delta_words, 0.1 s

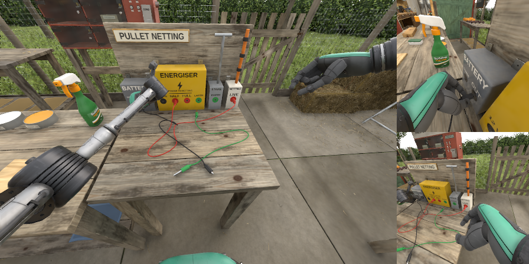R 296 173 367, -64 76 -8, -13 0 99, 11, tips 15 28 124, 15 66 126, 7 43 74, -10 40 66, -21 39 60. L -249 355 552, -3 79 62, 100 -1 5, 1, tips 17 -35 124, 16 -58 125, 7 -45 63, -11 -43 56, -22 -42 51. Base. Head -5 32. Camera 421, 1 70 71, 100 -2 0

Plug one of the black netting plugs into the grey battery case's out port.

R right 0 close 1t500500500i500500499m500500500r500500500l500501500 L down 1 away 2 tipaway 0 close 1t501491497i502509496m500500500r500500500l501501500 B500500500
